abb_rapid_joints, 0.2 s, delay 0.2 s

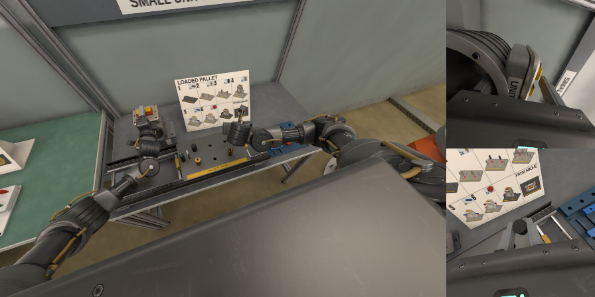R joints 48 39 -84 119 23 -96 -105, 553 -238 193, 71 -26 -65, -35 -94 -1, 25. L joints 39 17 -70 74 48 -27 -53, 737 154 217, 100 -1 -1, 1 0 100, 81. Torso joints 838. Base. Camera 116 -23 740, 51 -18 -84, -34 -94 0
T_ROB_R: MoveAbsJ [47.9,38.7,-83.7,119.3,23.0,-96.5,-104.7], vmax, fine, tool0;
T_ROB_R: g_MoveTo 24.8;
T_ROB_L: MoveAbsJ [38.8,17.1,-70.3,74.2,48.4,-27.1,-53.0], vmax, fine, tool0;
T_ROB_L: g_MoveTo 81.0;
Set_torso [838.2];
Set_base [0.0,0.0,0.0];

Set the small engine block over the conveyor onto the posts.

T_ROB_R: MoveAbsJ [40.5,29.7,-76.7,111.6,26.0,-97.0,-113.1], vmax, fine, tool0;
T_ROB_R: g_MoveTo 0.5;
T_ROB_L: MoveAbsJ [38.7,17.1,-70.3,74.2,48.4,-27.0,-53.0], vmax, fine, tool0;
Set_base [0.2,0.0,0.0];
